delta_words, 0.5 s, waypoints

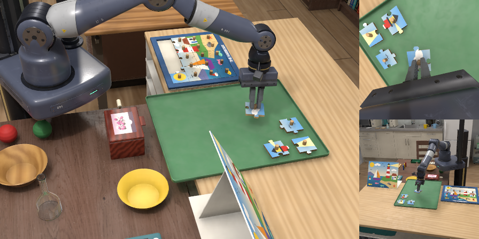R 273 930 1132, 3 98 -20, -100 1 -10, 11. Base. Camera 1011, 2 66 75, 100 -3 0

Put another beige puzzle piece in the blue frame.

R left 60 away 60 cw 38 tipleft 1 close 11 B500500500
